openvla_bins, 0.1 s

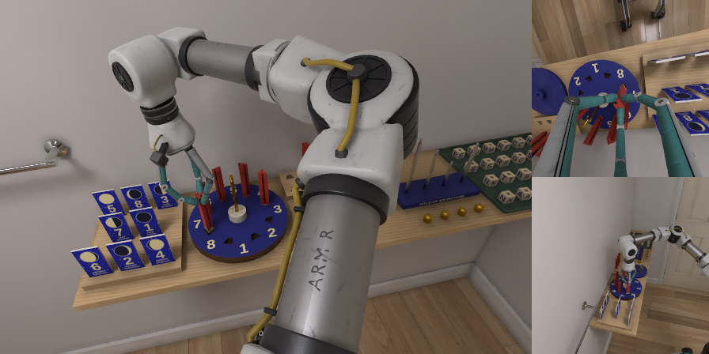R -143 47 682, 17 75 64, -86 -21 47, 9, tips 0 -12 198, 6 4 199, -12 8 199. Base. Camera 592, -7 -77 -64

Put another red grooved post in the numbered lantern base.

128 129 128 128 128 128 0 128 128 128 128 128 128 128 128 128 128 128 128
